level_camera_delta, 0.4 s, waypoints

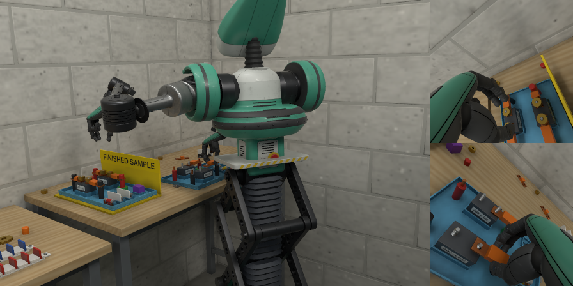R -26 424 1677, 1 100 2, -80 -1 60, 18, tips 15 30 125, 23 63 126, 7 62 126, -11 42 56, -22 42 51. L -437 279 1515, 0 100 0, 92 0 -40, 36, tips 15 -21 125, 23 -72 126, 7 -72 126, -10 -40 66, -22 -39 59. Base. Camera 502, -1 20 98, 100 3 0

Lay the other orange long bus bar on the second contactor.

R500510499500500500486t502522493i499490497m499490496r500500500l500500500 L500500500500500500499t500500500i500500500m500500500r500500499l500500500 B500500500
